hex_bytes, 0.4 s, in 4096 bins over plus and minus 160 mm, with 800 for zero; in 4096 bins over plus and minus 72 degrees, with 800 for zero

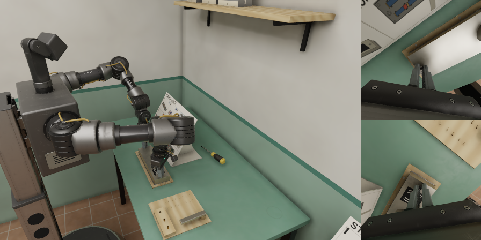R -92 824 945, 0 100 0, -35 0 -94, 8. L -203 824 1191, -1 100 0, -35 0 -94, 8. Base. Camera 874, 0 48 88, 100 -1 0

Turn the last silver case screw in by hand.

7FD7F8802802800DA7FFF8097FD80280B801DA8FFF800800800
